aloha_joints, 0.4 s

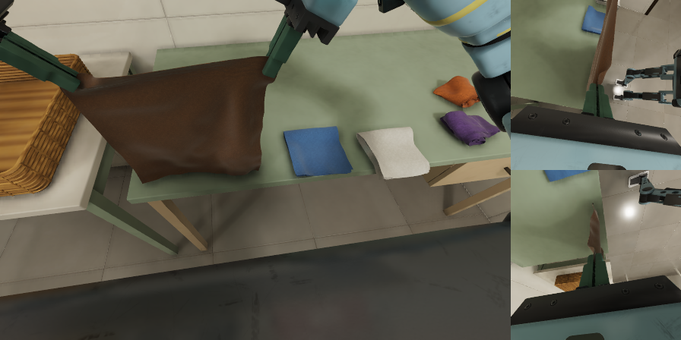R joints 113 29 -53 103 -82 100 -16, 479 -75 1099, 4 42 -91, -100 0 -4, 2. L joints 124 59 -72 104 122 -83 -39, 481 210 1103, 2 -59 -81, -100 -1 -1, 2. Torso joints 392. Base. Head -8 58. Camera 187 -10 1281, 52 -7 -85, -14 -99 0
[2.160, 1.022, -1.254, 1.807, 2.129, -1.454, -0.688, 0.02, 1.965, 0.514, -0.929, 1.799, -1.427, 1.743, -0.274, 0.02, 0.392, 0.000, 0.000, 0.000, -0.140, 1.014]

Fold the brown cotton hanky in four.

[2.159, 1.109, -1.218, 1.964, 2.171, -1.444, -0.607, 0.00, 1.957, 0.549, -0.899, 1.950, -1.363, 1.743, -0.150, 0.00, 0.392, 0.000, 0.000, 0.000, -0.139, 1.012]
